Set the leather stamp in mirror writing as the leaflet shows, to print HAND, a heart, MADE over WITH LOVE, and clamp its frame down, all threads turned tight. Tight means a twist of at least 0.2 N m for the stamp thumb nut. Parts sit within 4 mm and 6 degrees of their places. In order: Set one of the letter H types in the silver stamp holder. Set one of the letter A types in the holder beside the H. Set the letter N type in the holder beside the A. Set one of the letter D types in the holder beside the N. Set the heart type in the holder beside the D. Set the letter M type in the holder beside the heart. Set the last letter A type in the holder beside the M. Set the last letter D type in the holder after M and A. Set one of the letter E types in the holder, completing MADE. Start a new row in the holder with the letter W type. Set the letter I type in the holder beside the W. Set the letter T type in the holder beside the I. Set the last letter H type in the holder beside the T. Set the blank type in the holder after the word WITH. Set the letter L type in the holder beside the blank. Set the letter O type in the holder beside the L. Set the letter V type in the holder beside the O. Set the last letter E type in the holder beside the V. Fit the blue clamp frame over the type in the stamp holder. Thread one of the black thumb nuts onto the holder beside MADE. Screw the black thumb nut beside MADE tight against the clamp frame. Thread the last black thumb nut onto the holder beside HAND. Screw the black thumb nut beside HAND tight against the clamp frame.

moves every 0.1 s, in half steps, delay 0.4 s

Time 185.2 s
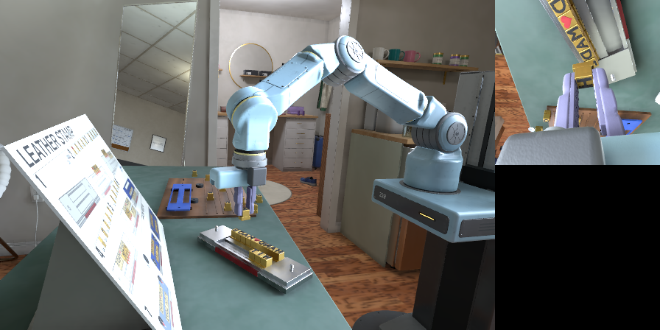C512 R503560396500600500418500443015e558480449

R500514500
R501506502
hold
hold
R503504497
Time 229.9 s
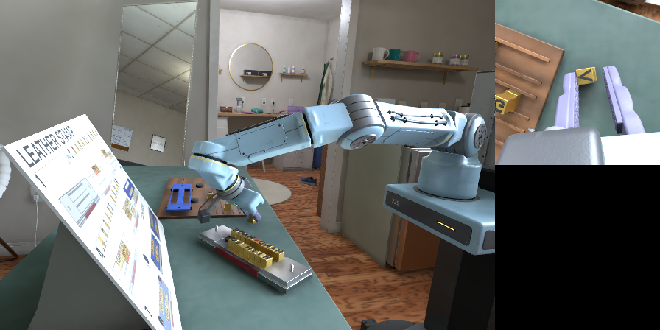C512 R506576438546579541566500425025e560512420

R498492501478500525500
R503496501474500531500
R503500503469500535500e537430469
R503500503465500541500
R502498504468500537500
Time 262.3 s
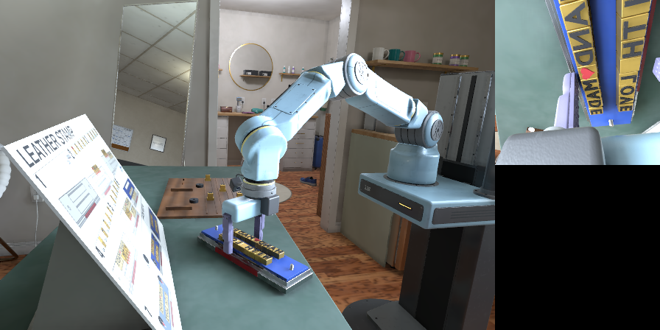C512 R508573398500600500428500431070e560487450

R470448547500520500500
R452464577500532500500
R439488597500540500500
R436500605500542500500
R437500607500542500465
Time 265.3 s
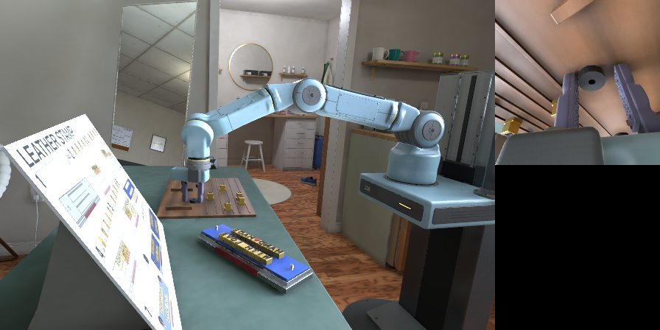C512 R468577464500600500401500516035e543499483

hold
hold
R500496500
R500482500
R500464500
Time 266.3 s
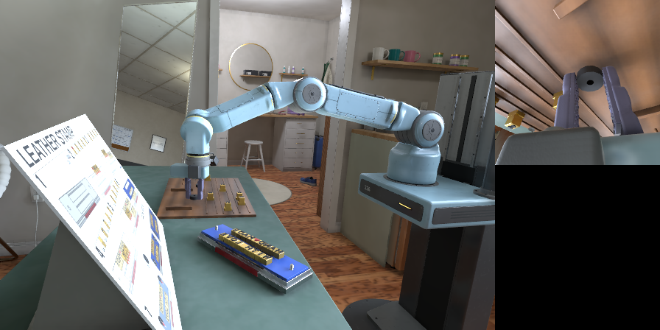C512 R468571464500600499401501517024e543496483

hold
hold
hold
B500502500
B500509500
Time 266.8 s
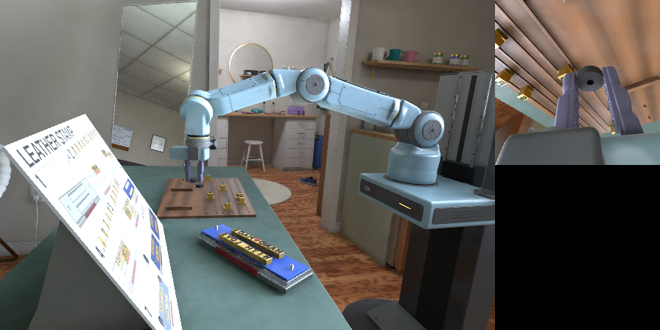C512 R467561464500600500401500516024e544492483

B500522500
B500537500
B500548500
B500553500
B500552500
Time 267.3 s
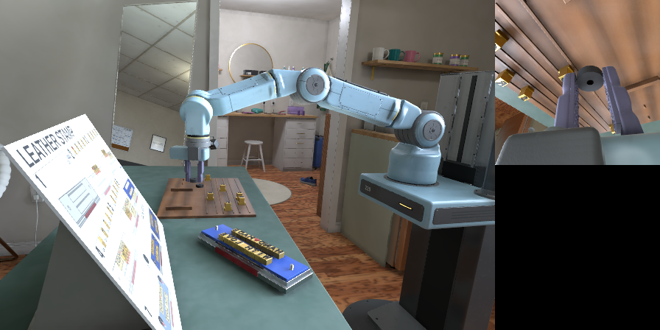C512 R468561462500600500401500517024e545492479

B500545500
B500533500
B500518500
hold
hold
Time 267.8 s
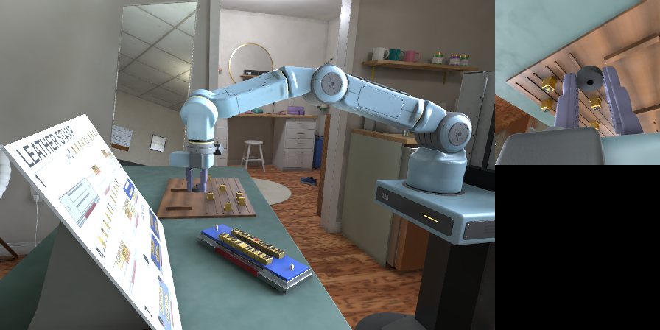C512 R474561436500600500401500516024e552492453

hold
hold
hold
hold
R503500497500492500500
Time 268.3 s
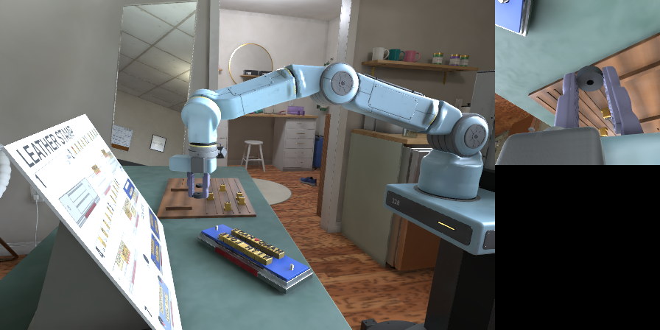C512 R476561430500600500401500516024e553492449

R507500491500480500500
R512500482500462500500
R516500476500444500500
R525500466500426500500
R529500460500412500500
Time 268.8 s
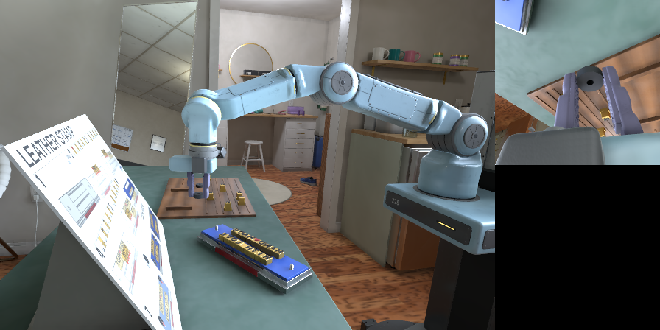C512 R477561429501600500400500509024e553491448

R530498457499408498500
R527500462499412498500
R523500466498424501500
R521500472498436501500
R516508476499448498500
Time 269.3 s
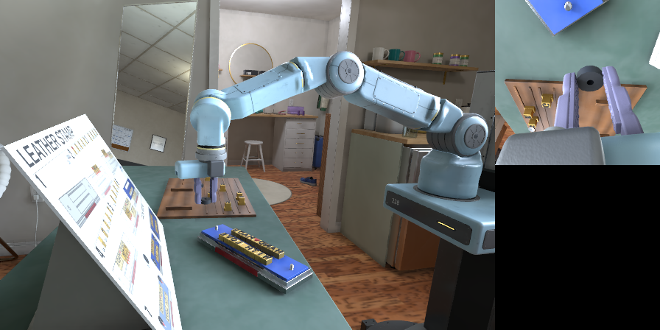C512 R483561419500600501418501442024e556485447

R512514482499460498500
R508520488500476500500
R505520496500490500500
R502514499
hold
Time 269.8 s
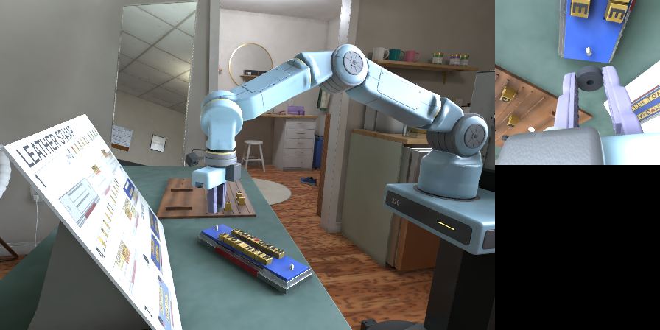C512 R488563412500600500462500407024e557483446

hold
hold
hold
hold
R498500501
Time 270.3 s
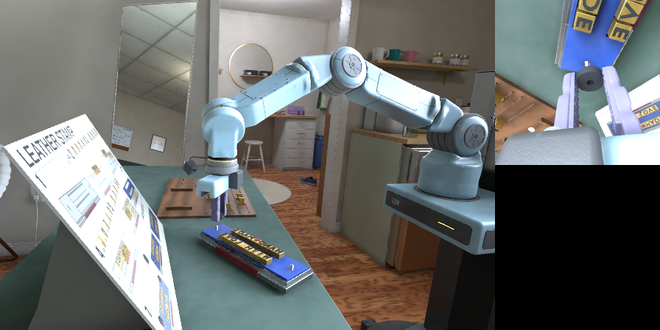C512 R489566412500600500466500406024e556484446

R499500503
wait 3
R498504501500494500500
R496510502500488500500
R494516502500482500500
R493516503500478500500
R494514502500482500500
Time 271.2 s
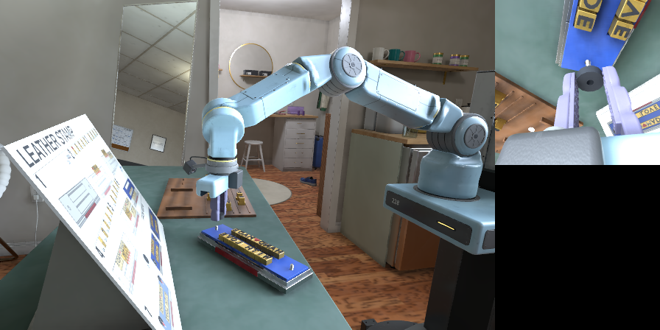C512 R488566412500600500467500406024e556485446

R496510502500490500500
R498506501
R500506500
R500508500
R500508500
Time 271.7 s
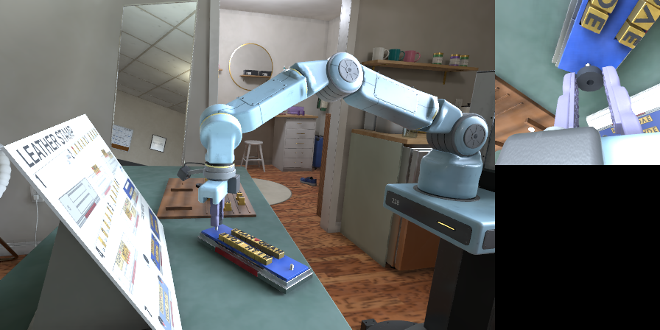C512 R487569413500600500482500402024e555488447

R500510500
R500512500
R500510500
hold
hold
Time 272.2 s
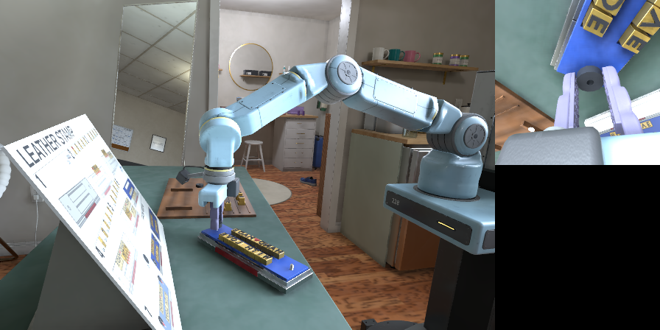C512 R487571413500600500483500401024e554489447

R504504498500542500500
R507502497500586500500
R509502496500602500500
R508502494501604502500
R506502493503606501500
R506502493502608499500
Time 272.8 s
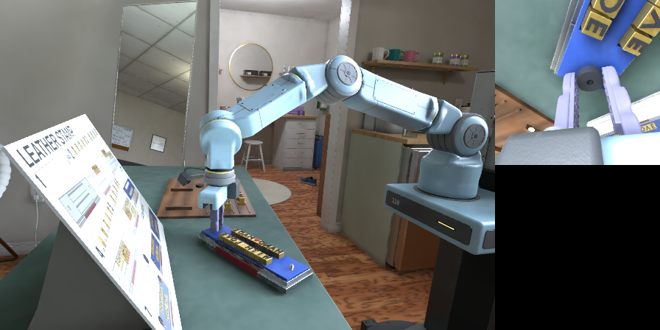C512 R488572412500600500463500407024e555488446

R503502492500606500500
R501502493502606499500
R501502493502608499500
R497502493503612501500
R497502493502612499500
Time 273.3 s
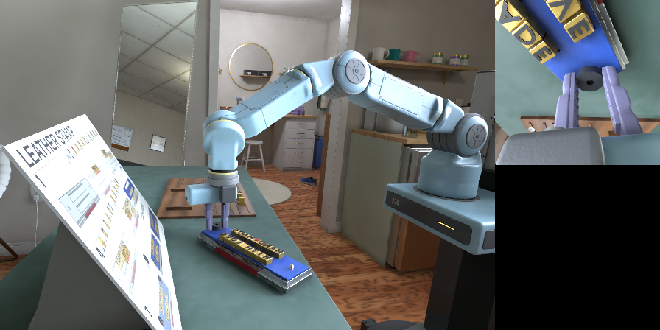C512 R489572410500600500402500480024e557486439

R493502494502614499500
R492502497502614499500
R491502499502614499500
R491502499502612499500
R490502502502614499500
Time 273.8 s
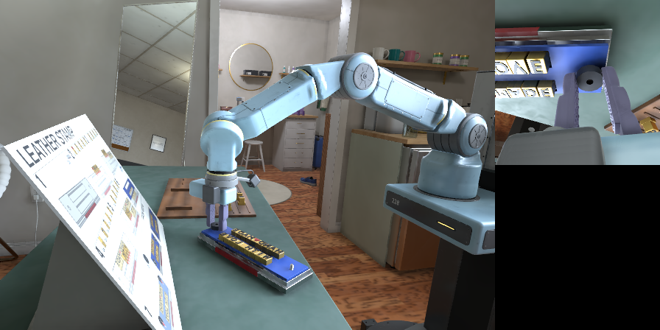C512 R488572407500600499432500573023e559489432

R492502506502614499500
R491502508502614499500
R493502509502614499500
R494502511502612499500
R495502513502612499500
